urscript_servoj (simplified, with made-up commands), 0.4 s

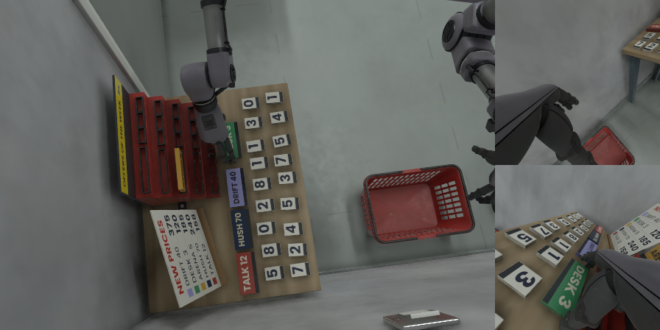R joints -38 39 112 48 -35 -13, 270 -375 15, -5 11 -99, 94 33 -1, 96, tips 14 0 125, 28 128 112, 5 121 122, -11 33 67, -26 32 63. L joints -12 -3 138 -2 -99 5, 334 258 187, -17 -8 -98, -98 -10 18, 96, tips 15 12 123, 26 -105 124, 5 -106 125, -16 -106 122, -40 -102 103. Torso joints 541. Base. Camera 590 -263 1101, -22 -3 -98, -13 99 0
right: servoj([-0.6603, 0.6872, 1.9481, 0.8311, -0.6058, -0.2182])
right: rq_move(0)
right: set_thumb([0.014, 0.000, 0.125])
right: set_index([0.028, 0.128, 0.112])
right: set_middle([0.005, 0.121, 0.122])
right: set_ring([-0.011, 0.033, 0.067])
right: set_little([-0.026, 0.032, 0.063])
left: servoj([-0.2100, -0.0593, 2.4083, -0.0417, -1.7277, 0.0876])
left: rq_move(0)
left: set_thumb([0.015, 0.012, 0.123])
left: set_index([0.026, -0.105, 0.124])
left: set_middle([0.005, -0.106, 0.125])
left: set_ring([-0.016, -0.106, 0.122])
left: set_little([-0.040, -0.102, 0.103])
set_torso([0.541])
set_base([0.000, 0.000, 0.0000])

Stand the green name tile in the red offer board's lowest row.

right: servoj([-0.7238, 0.7156, 2.0682, 0.6231, -0.6256, -0.0432])
right: rq_move(6)
right: set_thumb([0.014, 0.011, 0.126])
right: set_index([0.029, 0.128, 0.113])
right: set_middle([0.005, 0.110, 0.126])
right: set_ring([-0.010, 0.033, 0.068])
right: set_little([-0.025, 0.032, 0.063])
left: servoj([-0.2115, -0.0490, 2.4106, -0.0348, -1.7290, 0.0945])
